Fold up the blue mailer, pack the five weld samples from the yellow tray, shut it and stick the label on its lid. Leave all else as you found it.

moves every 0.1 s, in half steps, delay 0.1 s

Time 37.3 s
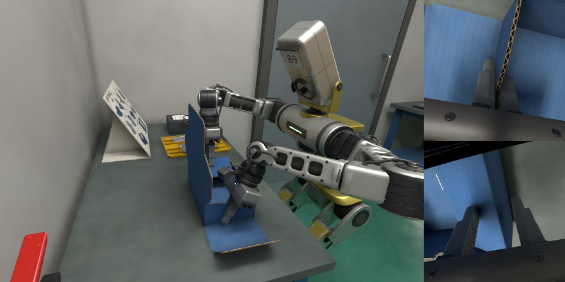C523 R498599433503599485473515595041e504558512 L509615379459590488473500596002e585560338

R487542494509502537500
R479546497507504543489
R474546503501504542500
R474542505497502539497e501494508
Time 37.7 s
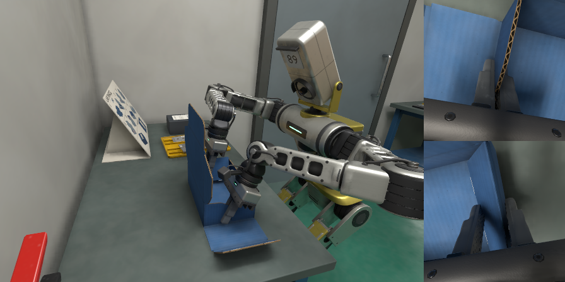C523 R496608431474596492473501596027e504556508 L509615379459590488473500596002e585560338

R480532515503504524500
R484516520511506511500
R489510522517506506500
R489510522515506504500
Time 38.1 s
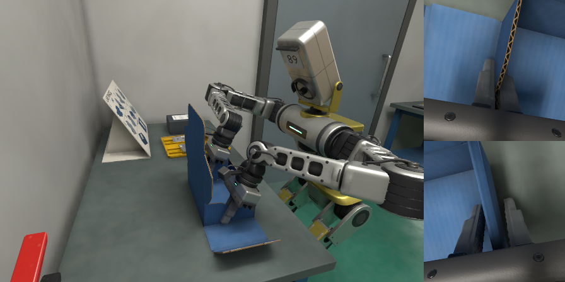C523 R494612433460591493475496597024e505555508 L509615379459590488473500596002e585560338

R490514515510506501500 L502526500
R491522511
R493528509
R495532509
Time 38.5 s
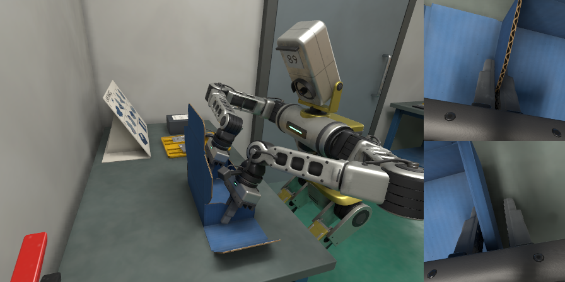C523 R493614435458591499478491597024e505555506 L509615379459590488473500596002e585560338

R495538509
R495540509
R493536509502500502500
hold
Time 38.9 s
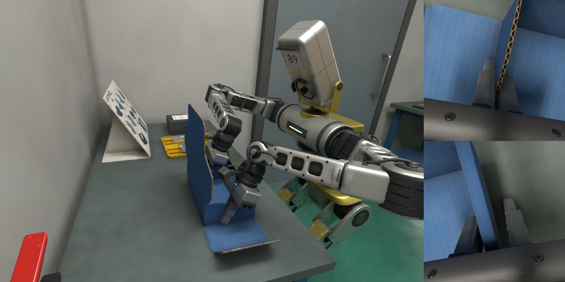C523 R493615435459591500478490597024e504556505 L509615379459590488473500596002e585560338

hold
hold
hold
R494524501503500506495 L502518502
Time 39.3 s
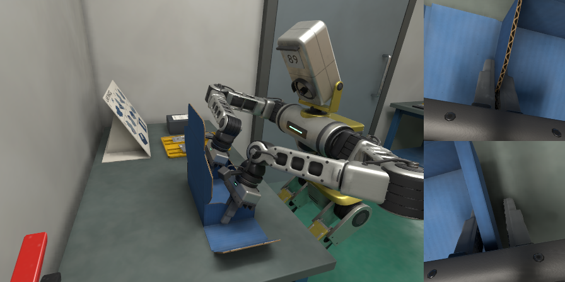C523 R493615435460592500478490597024e504556506 L509615379459590488473500596002e585560338

R496516497 L502512502501500496526
R494514497 L502508500
L502494500
L510458501
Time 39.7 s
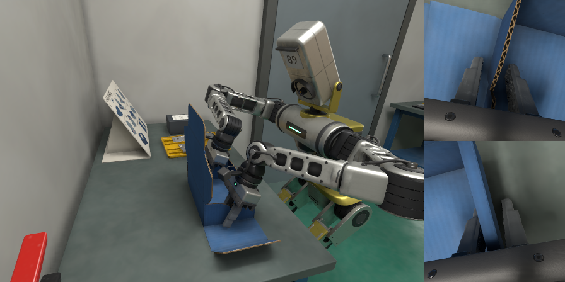C523 R493615434460592500477490597019e505556505 L509616379460591489473500596028e585560338

L516422500
R496516499 L513406494e519464504
R496516501 L506406487502500498495e519464504
L507426461509502495500
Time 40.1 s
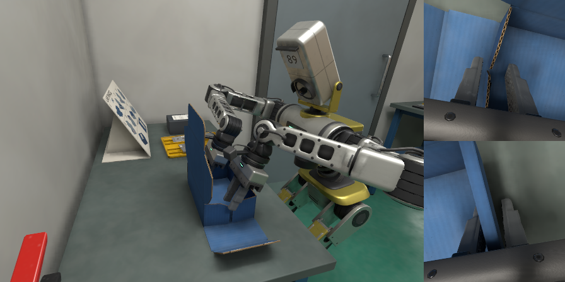C523 R493615434459591500477490597019e505555505 L512601379460591489473500596028e588555338

L516456433517504490488
L523484414524504485500
L525502410528504484489
L527510408530504482500
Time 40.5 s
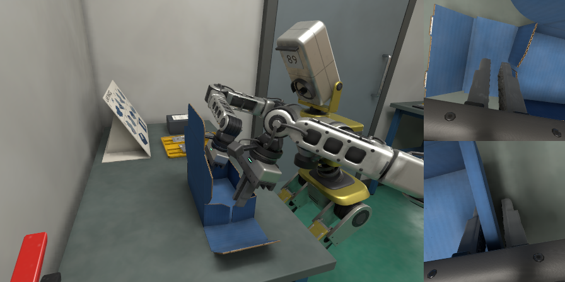C523 R493615434459591500477490597019e505555505 L517590364468595504475488596000e597556336

L527512408530506482500
L525518410530506482500
L524532418528504482500e500510498
L516560450526504485500e494512499
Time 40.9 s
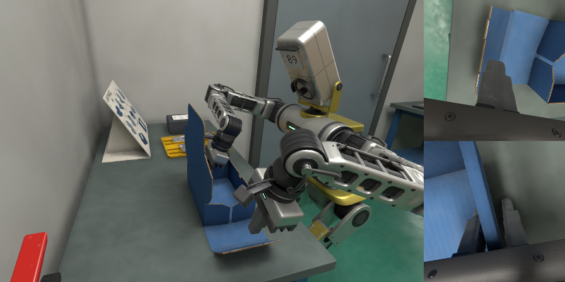C523 R493615434459591500477490597019e505555505 L523593345480594527476468592000e602562334

L506582483523504487500
L500578502513502492500
L499558506
L499532504500500498500
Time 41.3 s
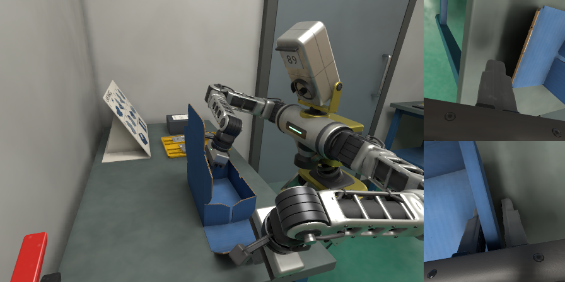C523 R493615434459591500477490597019e505555505 L525607341488591540475458587000e601566333

hold
hold
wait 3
L498504498
hold
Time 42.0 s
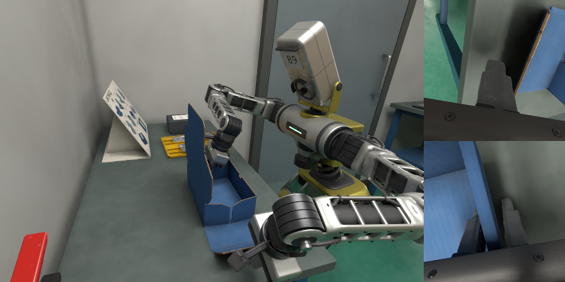C523 R493615434459591500477490597019e505555505 L525610341489591540475458587000e601567333

hold
hold
L490520530
L481536561
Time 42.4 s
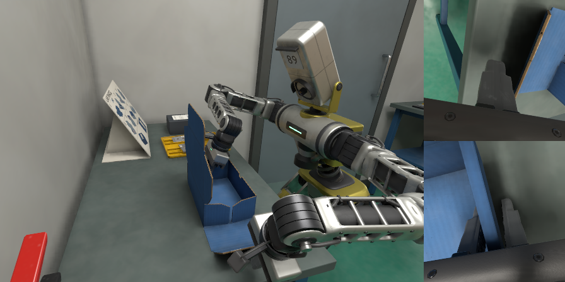C523 R493615434459591500477490597019e505555505 L524611342488591540475458587000e601567333

L480534565
L484520552
L488508536
L493500523
